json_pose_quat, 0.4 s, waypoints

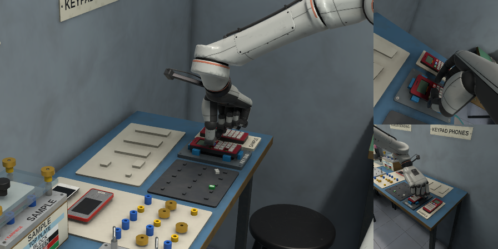R 619 -101 37, 2 0 -100, 4 -100 0, 7, tips 24 46 154, 25 86 157, 9 63 94, -14 59 83, -31 58 75. Base. Camera 42 1292 705, 40 -83 -38, -89 -45 5
{"arm": {"position": [0.619, -0.101, 0.037], "rotation": [0.002, -1.000, -0.019, -0.008], "gripper": 0.007, "thumb": [0.024, 0.046, 0.154], "index": [0.025, 0.086, 0.157], "middle": [0.009, 0.063, 0.094], "ring": [-0.014, 0.059, 0.083], "little": [-0.031, 0.058, 0.075]}, "base": [0.000, 0.000, 0.000]}

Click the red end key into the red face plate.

{"arm": {"position": [0.613, -0.090, 0.032], "rotation": [0.002, -1.000, -0.019, -0.007], "gripper": 0.005, "thumb": [0.024, 0.047, 0.155], "middle": [0.009, 0.061, 0.104], "ring": [-0.014, 0.057, 0.092], "little": [-0.031, 0.057, 0.080]}}
